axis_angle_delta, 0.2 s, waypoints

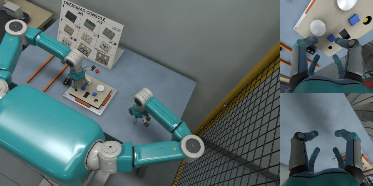R 335 -275 110, 0 0 -100, 1 100 0, 59, tips 0 -36 123, 37 0 123, 0 36 123, -36 0 123. L 365 120 89, 0 1 -100, 3 -100 -1, 60, tips 0 37 123, 36 0 123, 0 -37 123, -36 0 123. Base. Camera -126 -381 1166, 49 14 -86, 45 -88 12

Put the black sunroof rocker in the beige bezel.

right position: 0.0 0.0 0.0; gripper: 6.0; thumb: 0.0 0.0 0.0; index: 0.0 0.0 0.0; middle: 0.0 0.0 0.0; ring: 0.0 0.0 0.0
left position: 0.1 2.7 0.8; rotation: 0.00 0.03 1.00 1.5; gripper: 5.8; thumb: 0.0 -0.1 0.0; index: 0.0 0.0 0.0; middle: 0.0 0.1 0.0; ring: 0.0 0.0 0.0
base: 0.0 0.0 0.0
